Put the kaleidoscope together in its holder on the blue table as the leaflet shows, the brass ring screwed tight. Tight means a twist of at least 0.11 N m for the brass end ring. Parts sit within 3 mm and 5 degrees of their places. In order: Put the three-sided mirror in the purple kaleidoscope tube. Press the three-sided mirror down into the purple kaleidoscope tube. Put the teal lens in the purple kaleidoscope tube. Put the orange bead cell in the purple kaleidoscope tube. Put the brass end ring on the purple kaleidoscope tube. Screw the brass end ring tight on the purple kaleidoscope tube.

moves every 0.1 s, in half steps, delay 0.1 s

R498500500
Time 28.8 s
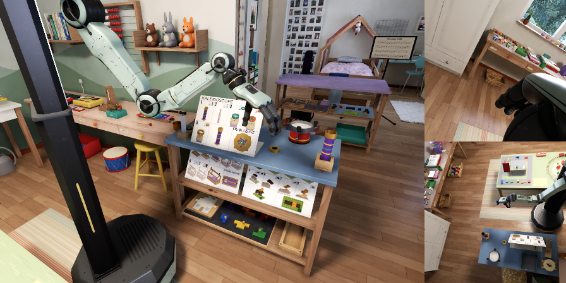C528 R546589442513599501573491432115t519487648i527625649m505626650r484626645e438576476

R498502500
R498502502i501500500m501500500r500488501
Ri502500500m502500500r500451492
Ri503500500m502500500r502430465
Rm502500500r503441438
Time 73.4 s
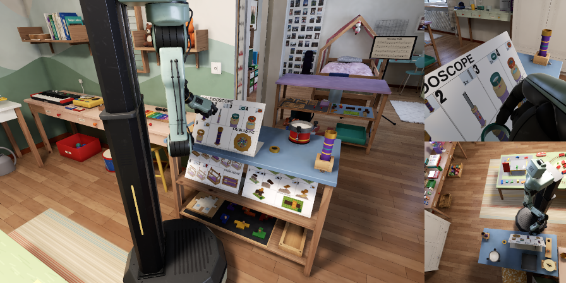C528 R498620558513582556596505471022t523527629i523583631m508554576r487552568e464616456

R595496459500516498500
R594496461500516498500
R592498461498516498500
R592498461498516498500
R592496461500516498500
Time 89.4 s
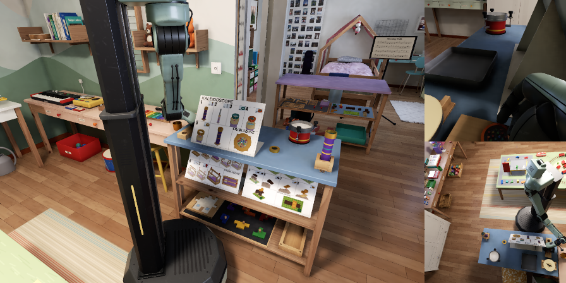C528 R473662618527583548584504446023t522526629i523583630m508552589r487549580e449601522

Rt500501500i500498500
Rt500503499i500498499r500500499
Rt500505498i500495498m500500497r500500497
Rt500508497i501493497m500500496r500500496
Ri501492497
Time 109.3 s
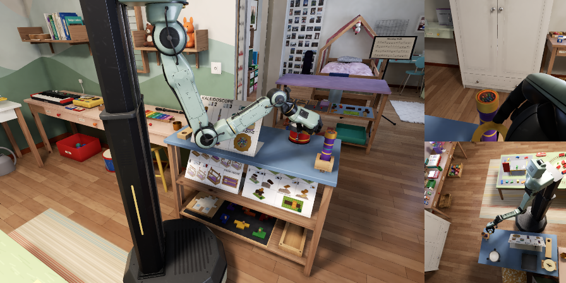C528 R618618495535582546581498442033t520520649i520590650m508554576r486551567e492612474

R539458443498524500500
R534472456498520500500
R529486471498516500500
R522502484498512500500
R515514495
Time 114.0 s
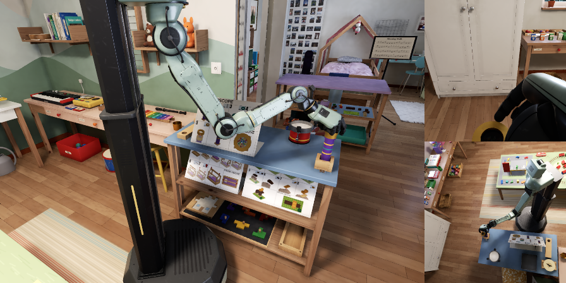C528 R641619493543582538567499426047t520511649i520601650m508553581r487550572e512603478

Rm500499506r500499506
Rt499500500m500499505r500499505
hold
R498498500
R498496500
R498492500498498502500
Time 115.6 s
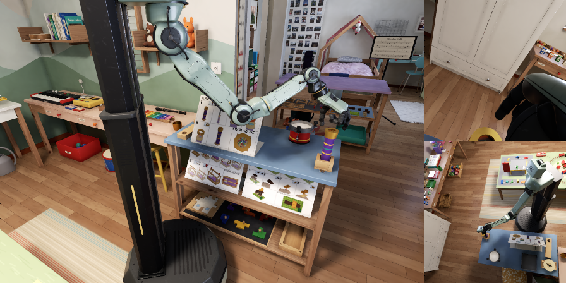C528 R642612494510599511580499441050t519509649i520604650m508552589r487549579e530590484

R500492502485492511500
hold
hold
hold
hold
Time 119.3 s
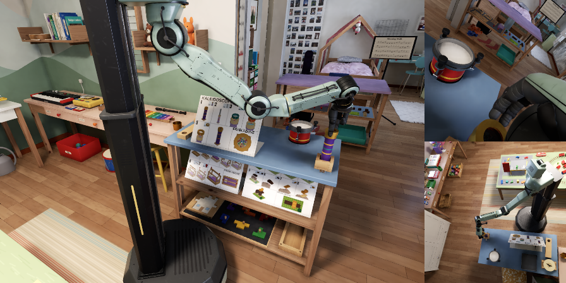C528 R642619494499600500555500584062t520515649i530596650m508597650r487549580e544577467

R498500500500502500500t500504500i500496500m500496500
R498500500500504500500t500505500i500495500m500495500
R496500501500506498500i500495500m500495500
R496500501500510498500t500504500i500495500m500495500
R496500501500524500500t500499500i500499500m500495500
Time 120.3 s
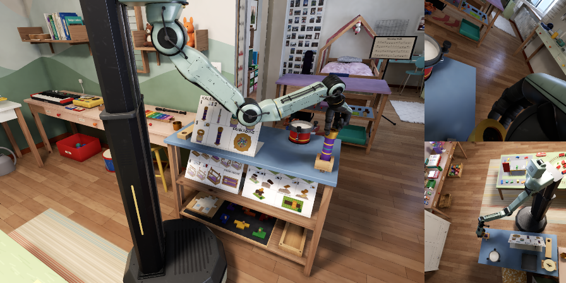C528 R642619494499600501589500545052t519520649i531590650m508590650r487549577e533588473

R498500500498570500500t502516498i499491499m500492498r500500497
R498500500498570500500r500500497
R498500500498572500500r500500497
R496500499498572500500
R496500501498572500500r500501497
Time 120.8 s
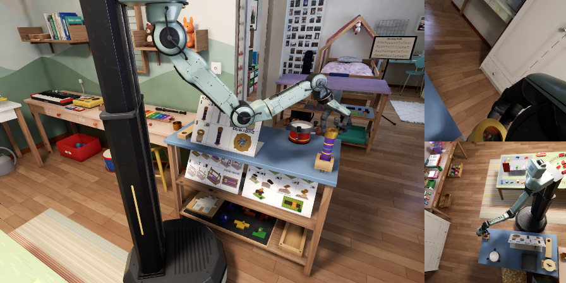C528 R642619494500600501598500479051t519520649i531590650m509590649r487549572e530590482

R498500502498574502500
R498500502498574502500r500501497
R498500500498574502500
R496500499498570502500r500501498
R496500501498562502500
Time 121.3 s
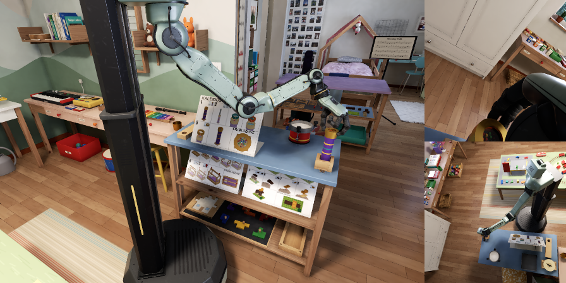C528 R642619494501600501566500425051t519520649i531590650m509590649r487550569e536583490

R496500499498548502500
R496500499500524502500
hold
R496500499500500500500
R496500499
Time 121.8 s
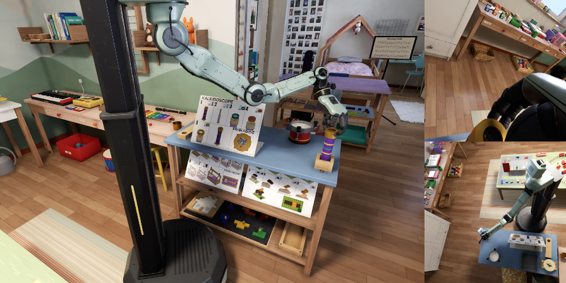C528 R642619494500600500537500407051t519520649i531590650m509590649r487551568e543572495

hold
Rt502509499i499495499m500496499
R496500499500498500500t500501500i500499500m500499500
R496500499500494500500t500499500i500501500m500501500
R496500499500492500500
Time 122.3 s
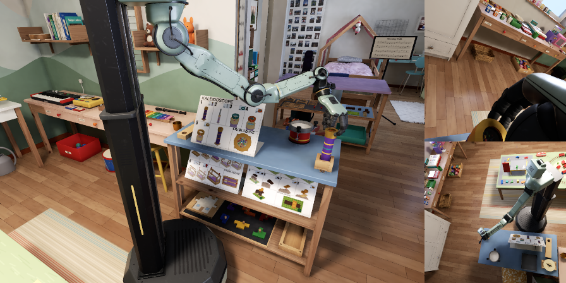C528 R642619494501600500538500407053t519518649i531590650m509590650r487551568e543573495

R498500500500484500500t499500500i500501500m500501500
R498500500500470500500t500499500i500501500m500501500
R496500499500454500500t500496500i500505500m500505500
R496500499502438500500i500506500m500505500r500498505
R497500497502428500500t500498500i500504500r500497507
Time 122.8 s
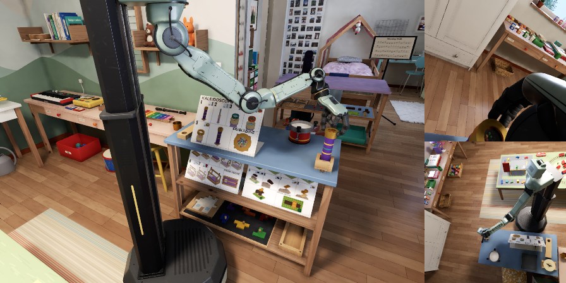C528 R642619494500600500568500427061t519515649i531595650m509595650r487550569e536583490

R498500498500426498500r500497508
R498502500500426498500t500501500r500500507
R496502499502428500500
R497500497502428500500
R498500498502430498500r500500501
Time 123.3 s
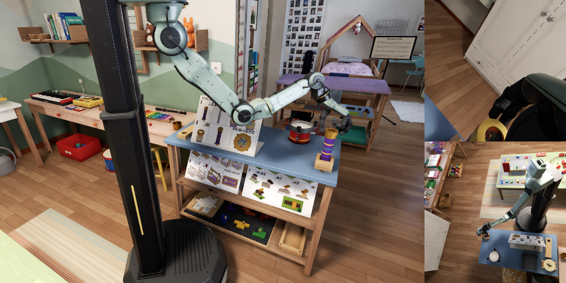C528 R642619494499600499598500482062t519515649i531597650m509596650r487549579e531590482

R498500500502430498500
R498500500502430500500
R498500500502430500500
R498500500504430501500
R497500497504430501500
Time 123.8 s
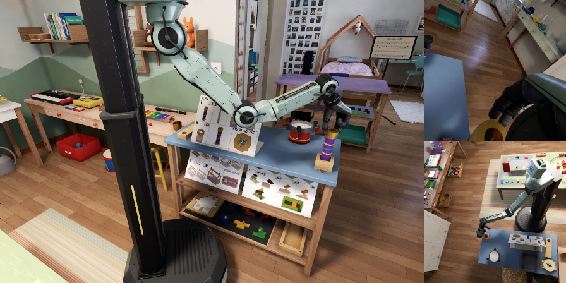C528 R642619494500600499588500547062t519515649i531597650m509596650r487548579e533588473

R498500498502428500500
R496500499502436500500
R496498499502464500500
hold
hold
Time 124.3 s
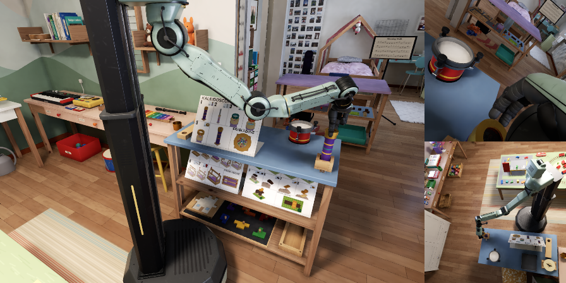C528 R643619494500600500555500584062t519515649i531597650m509596650r487548579e543578467

hold
R498500500500502502500t500503500i500497500m500498500
R498500500500504502500t500505500i500495500m500495500
R496500501500506500500t500505500i500495500
R496500501500510498500t500505500i500495500m500495500
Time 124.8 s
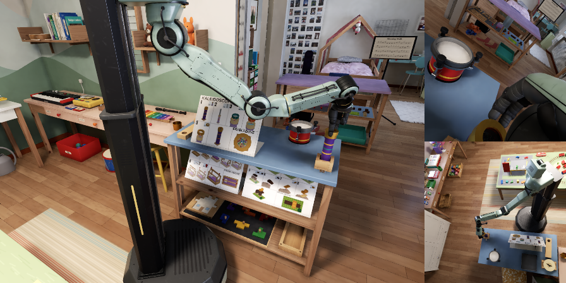C528 R643619494499600500556500583056t519518649i531593650m509593650r487548579e544577467

R496500499500526500500t500499500i500495500m500495500
R496500499500540500500i500499500m500499500
R498500502500556500500t501506499i499498499m500499499
R498502500500568500500t502514498i499496499m499497499r500500497
R496500499500572500500t502518498i499493499m499494499r500500496
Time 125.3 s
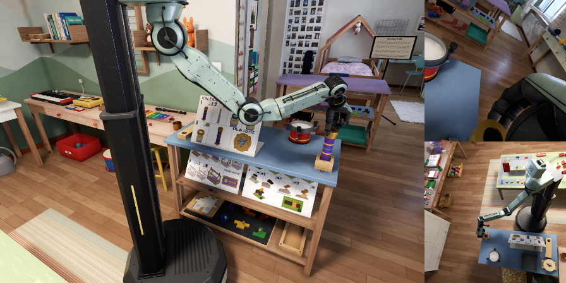C528 R642619494499600501583500556053t519519649i531591650m509590649r487548579e537584470

R496500501498570500500t501516498
R498500502498570500500i499491499m500492499r500500497
R498500500498570500500m500492498r500500497
R498502500498570500500r500500497
R498502500498572500500t501515498r500501497
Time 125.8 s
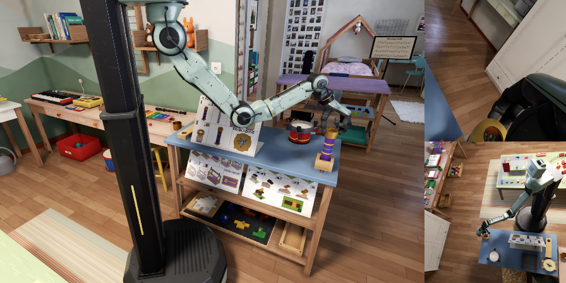C528 R642619494500600501599500486050t519521649i531590650m508590650r487549573e530591480

R498500502498572500500r500501497
R498502502498574502500
R498502500498574502500r500501497
R496500499498574502500
R496500499498570502500
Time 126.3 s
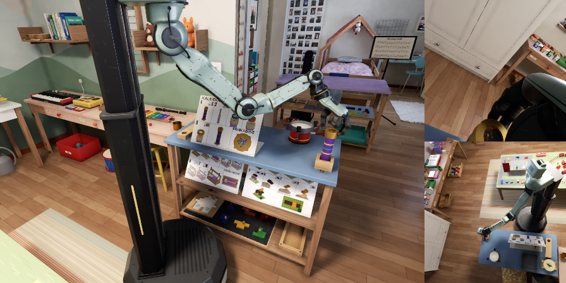C528 R642619494501600501567501425050t519521649i531590650m508590650r487550569e536583490

R496500501498564502500r500502499
R496500499498548502500
R496500499498524502500
hold
hold
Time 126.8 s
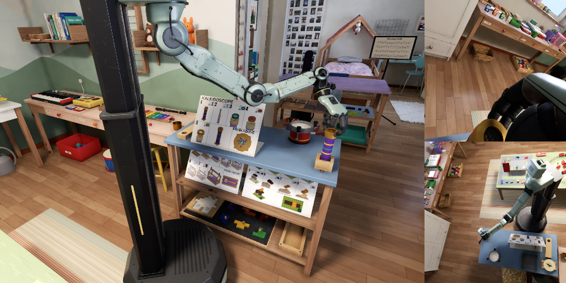C528 R642619494500600500536500407050t519521649i531590650m508590650r487552568e543572495

R496500499500498500500t501513498i500493499m500495499
R496500499500496500500t500505500i500498500m500498500
R496500499500492500500t500499500i500501500m500501500
R496500499500488500500
R498500500500476500500t500499500i500501500m500501500
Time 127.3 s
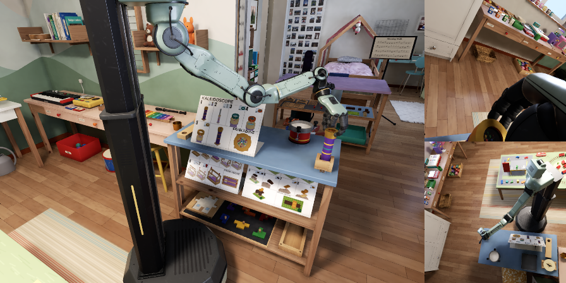C528 R642619494500600500542500409054t519519649i531592650m508591650r487552568e542574494

R498502500500460500500i500501500m500501500
R496500499500442500500t500498500i500503500m500503500
R496500499502430498500t500495500i500505500m500506500r500499503
R497500497502426498500t500496500r500498506
R498502498500428500500t500498500m500502500r500499506
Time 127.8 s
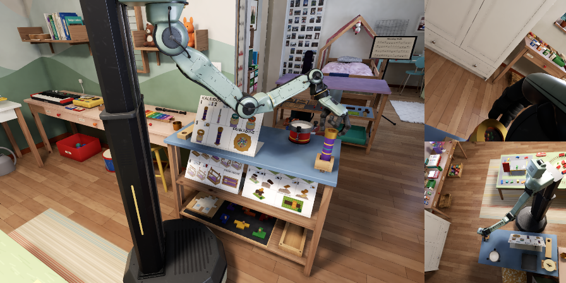C528 R642619494500600500579500439061t519516649i531595650m508596650r487551569e535584489

R498502500500428500500t501501500r500499506
R498500500502428498500r500499506
R498500500502428498500r500498505
R498500498502430500500
R497500497502430500500
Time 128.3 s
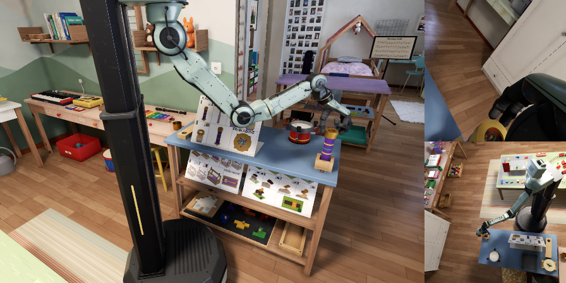C528 R642619494500600499600500503062t520516649i531597650m508597650r487549579e530591479

R498500500504430501500
R498500500504430501500
R498498498502430500500
R496500499502430500500
R496500499502430500500
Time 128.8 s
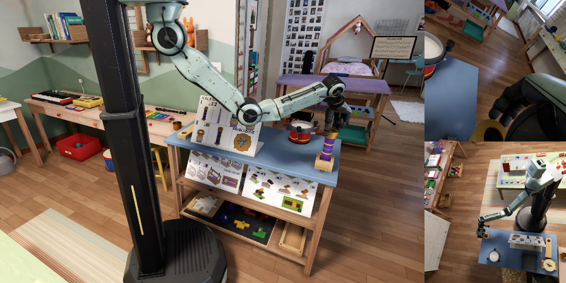C528 R642619494500600499572500570062t520516649i531597650m508597650r487548579e539583469

R496498499502450500500
R496498499502480500500
hold
hold
R498500500502502500500i500499500m500499500
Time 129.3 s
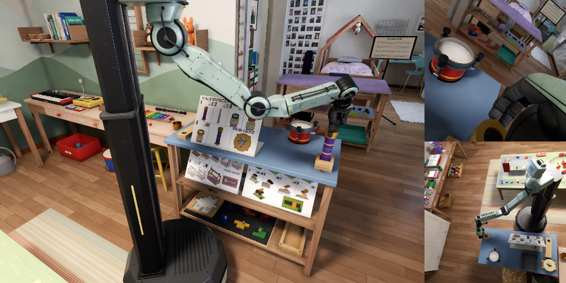C528 R642619494500600500554500584062t520516649i531597650m508597650r487548579e544577467

R498500500502504502500t500504500i500496500m500496500
R498500500500508502500t500505500i500495500m500495500
R496500499500512500500i500495500m500495500
R496500501500524498500t500504500i500495500m500495500
R496500501500540500500t500499500i500494500m500495500
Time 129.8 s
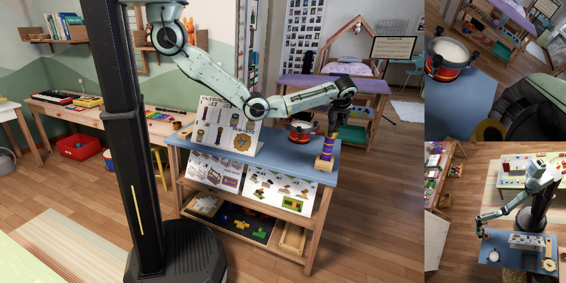C528 R642619494499600501561500579054t519519649i531592650m508591650r487548579e543578468

R496500501500556500500t500501500i500499500m501500500
R498502500498566500500t501508499i499498499m500498499r500500499
R498502500498570500500t501515498i499496499m500496499r500500496
R496500501498572500500t502517497i499493499m500493498
R496500499498572500500r500500496
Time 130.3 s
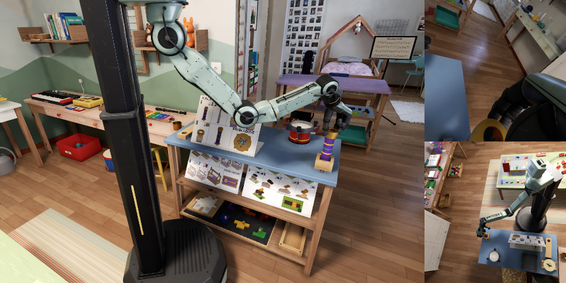C528 R642619494499600501596500526051t519521649i531590650m508590650r487549576e532590474

R498500500498570500500t502516498i499491499m500491498r500500497
R498500502498570500500r500500497
R498500502498572500500r500501497
R498500500498572500500
R498500500498574502500m500493498r500501497
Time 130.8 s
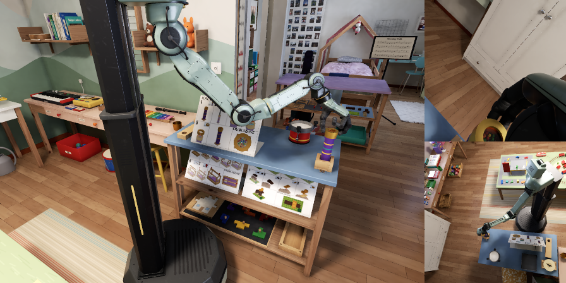C528 R642619494500600501594500466050t519520649i531589650m508589650r487549572e530590482

R498500502498576502500
R496500501498574502500r500501497
R496500499498568502500
R496500499498562502500
R496500499498548500500r500501499
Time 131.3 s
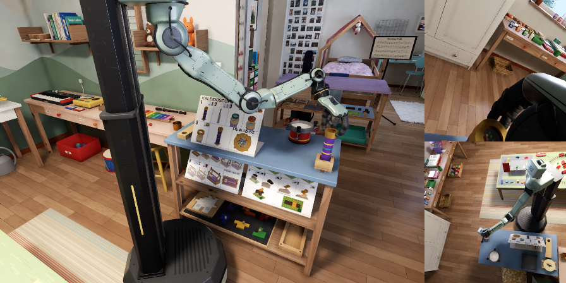C528 R642619494501600501552500415050t519520649i531589650m508589650r487551568e538580492

R496500501498524500500
R496500499500506502500
hold
hold
R496500499500500500500
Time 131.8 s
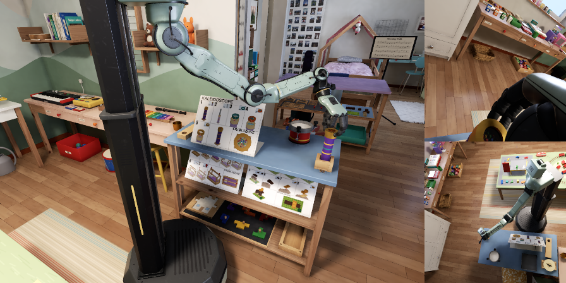C528 R642619494500600500537500407050t519520649i531589650m508589650r487551567e543573495

Rt501514498i499493499m500494499
R496500499500498500500t501505500i500498500m500498500
R496500499500496500500t500499500i500501500m500501500
R498500500500494500500
R498500500500490500500i500501500m500501500
R496500499500478500500t500499500i500501500m500501500
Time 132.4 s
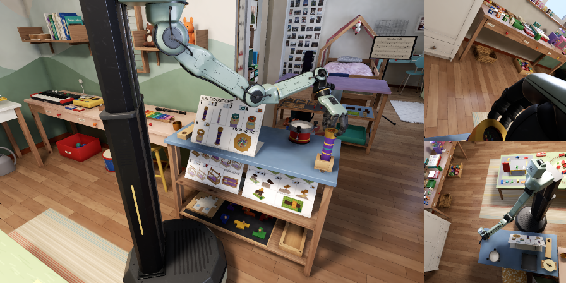C528 R642619494500600500540500409054t519518649i531591650m508591650r487551567e543573494

R496500499500462500500t500498500i500503500m500503500
R496500499500444500500t500495500i500506500m500507500r500499503
R498500500502430498500t500496500r500498507
R497502497502426498500t500499500i500503500m500503500r500497508
R497502497500426498500r500498508
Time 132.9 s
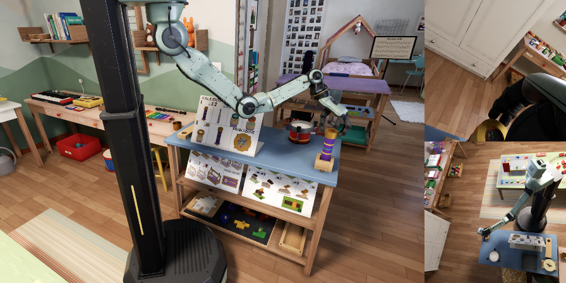C528 R642619494500600500579500438064t519514649i531597650m508597650r487550572e535584489

R498500500500428500500r500499505
R498500500502428500500r500500504
R498500500502428498500
R498500498502430498500
R498500498502430500500
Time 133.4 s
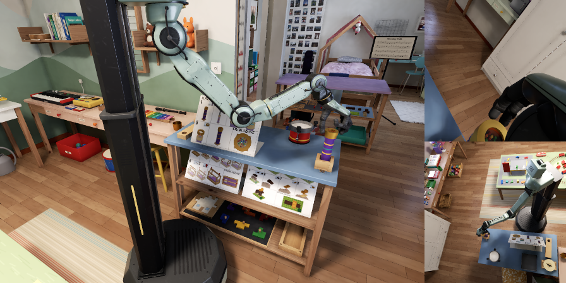C528 R642619494500600499600500509063t519515649i531597650m508597650r487548580e530591477

R498500500502430500500
R498502500504430501500
R498500500504430501500
R497500497502430500500
R497498497502430500500
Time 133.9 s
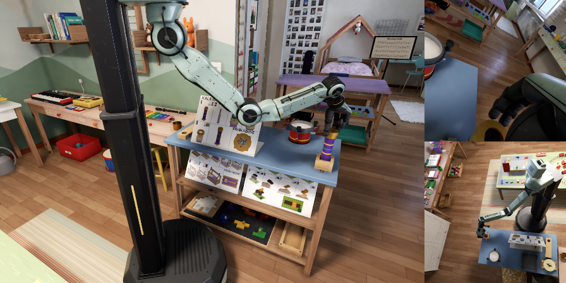C528 R643620494500600500577500564063t519515649i531597650m508597650r487548580e536586471

R496498499502450500500
R496498501502478500500
hold
hold
hold
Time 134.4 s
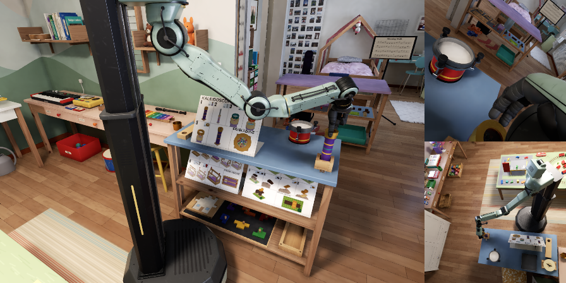C528 R642619494500600500555500584063t519515649i531597650m508597650r487548580e543577467

hold
R498500500500502500500t500502500i500497500m500497500
R498500500500504500500t500505500i500495500m500495500
R496500499500506500500i500495500m500495500
R496500499500510500500t500505500i500494500m500495500
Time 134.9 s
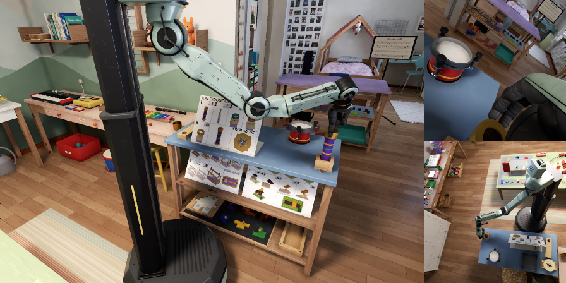C528 R643619494500600500556500583057t519518649i531593650m508594650r487548580e543578467

R496500501500524500500t500504500i500494500m500495500
R496500501500540500500t500499500i500499500m500495500
R498500502500556500500t501505499i499498499m500498499r500500499
R498502500500566500500t502512498i499496499m500497498r500500497
R496502499498570500500t502518497i499493499m500495498r500500496
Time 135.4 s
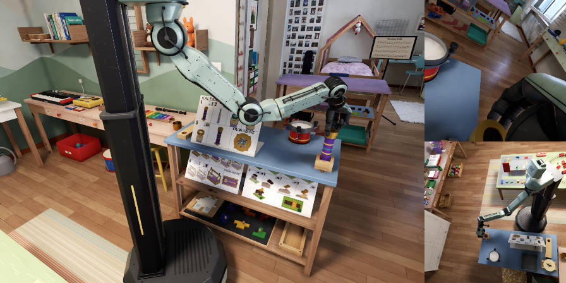C528 R642619494500600501582500557053t519518649i531590650m508590650r487548579e537585470

R496500499498570500500
R498500500498570500500i499491499m500492499r500500497
R498500500498570500500r500500497
R498500502498570500500m500492498r500500497
R498500502498572500500r500501497
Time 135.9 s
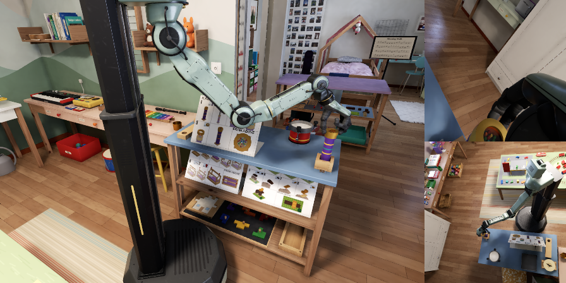C528 R642620494500600501600500494050t519520648i531590650m508590650r487548574e530591478

R498500500498572500500r500501497
R496500499498572502500
R496500499498574502500t502516498r500501497
R498500502498576502500
R498500502498570502500
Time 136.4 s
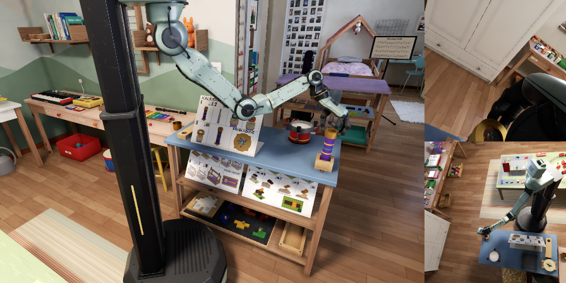C528 R642620493501600501573500431050t519520648i531589650m508590650r487550569e534586488

R496500499498564502500r500502499
R494500499500552502500
R496500499500526502500
R496500499
R496500499500500500500
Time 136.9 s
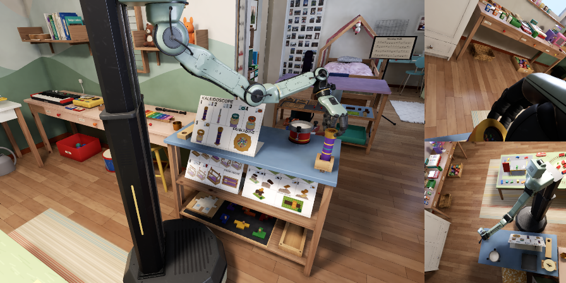C528 R642620493500600500537500407051t519520648i531589650m508589650r487552568e543573495

R496500499
hold
Rt501510499i499495499m500496499
R496500499500498500500t500502500i500499500m500499500
R496500499500496500500t500499500i500501500m500501500
R498500500500492500500
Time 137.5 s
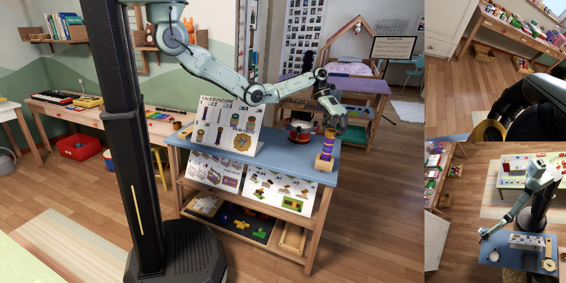C528 R642620494501600500538500407052t519519649i531590650m508590650r487552568e543573495

R498500500500484500500t500499500i500501500m500501500
R496500499500470500500i500501500m500501500
R496500499500456500500t500496500i500504500m500504500
R496500499502440500500i500506500m500506500r500498505
R496502499502428500500t500498500m500504500r500497508
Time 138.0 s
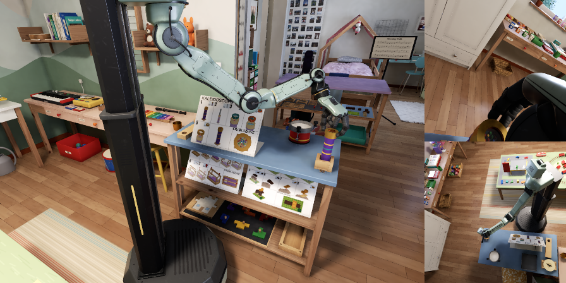C528 R642619494500600500562500422059t519516649i531593650m508594650r487552568e539580492

R498502498500426498500i500502500r500497508
R498500498500426498500t500501500r500499506
R498500500502428500500r500500504
R496500499502428500500
R498500500502430498500
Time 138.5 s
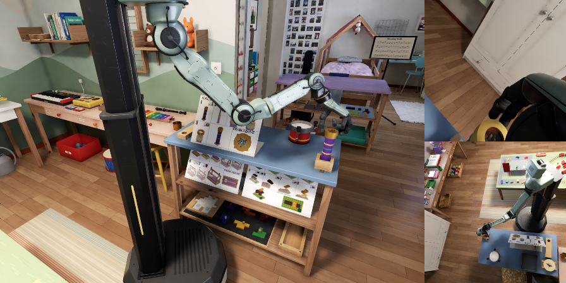C528 R642620494499600500598501480063t519515649i531597650m508597650r487549578e531590482

R498502498502430498500r500500501
R497502497502430500500
R498500500502430500500
R498498500504430501500
R496500499504430501500
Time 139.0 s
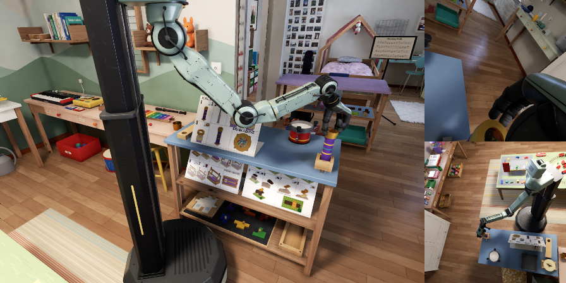C528 R643620494500600499589500546062t519515649i531597650m508597650r487549580e533589473

R496500499502430500500
R496498499502434500500
R498498500502460500500
R496498499502486500500
hold
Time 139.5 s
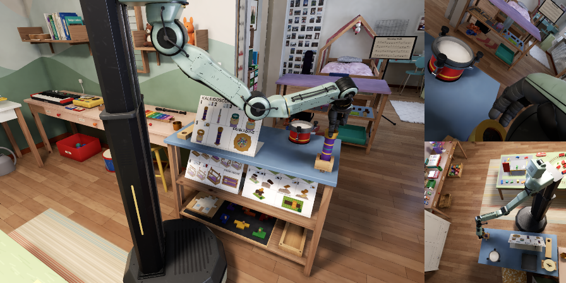C528 R643620494500600500554500584062t519515649i531597650m508597650r487549580e543577467

hold
hold
R498502500
R498502500500502500500t500504500i500496500m500497500
R496500501500504500500t500505500i500495500m500495500
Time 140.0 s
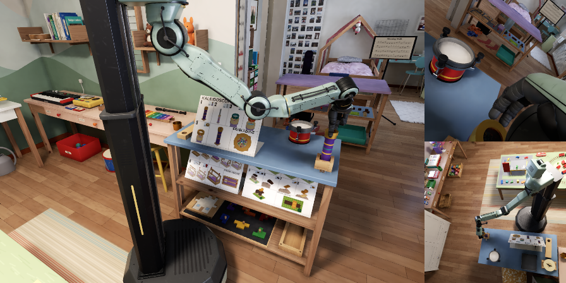C528 R643620494500600500555500584061t519516649i531596650m508596650r487549580e544577467

R496500501500506500500t500505500i500495500m500495500
R498500500500508500500t501504500i500494500m500495500
R498500500500516500500t501499500i500494500m500495500
R496500501500532500500t501500500i500499500m500499500
R496500501500548500500t501508499i499498499m500499499r500500499
